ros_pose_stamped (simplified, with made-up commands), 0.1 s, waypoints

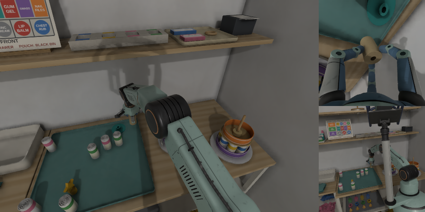R 742 84 107, 36 -4 -93, 92 -11 37, 40, tips 0 -29 146, 25 13 146, -24 14 146. Base. Camera 52 178 729, 72 -29 -63, -37 -93 0
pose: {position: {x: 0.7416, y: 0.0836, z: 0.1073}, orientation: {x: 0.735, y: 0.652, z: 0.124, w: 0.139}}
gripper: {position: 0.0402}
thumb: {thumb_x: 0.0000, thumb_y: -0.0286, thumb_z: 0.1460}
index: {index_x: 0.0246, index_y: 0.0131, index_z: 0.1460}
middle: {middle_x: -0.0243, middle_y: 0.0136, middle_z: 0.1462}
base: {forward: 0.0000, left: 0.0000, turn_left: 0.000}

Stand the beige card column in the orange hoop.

pose: {position: {x: 0.7202, y: 0.0795, z: 0.1302}, orientation: {x: 0.732, y: 0.655, z: 0.125, w: 0.136}}
gripper: {position: 0.0259}
thumb: {thumb_x: 0.0000, thumb_y: -0.0167, thumb_z: 0.1418}
index: {index_x: 0.0078, index_y: 0.0053, index_z: 0.1390}
middle: {middle_x: -0.0075, middle_y: 0.0042, middle_z: 0.1391}
base: {forward: 0.0001, left: 0.0001, turn_left: 0.000}
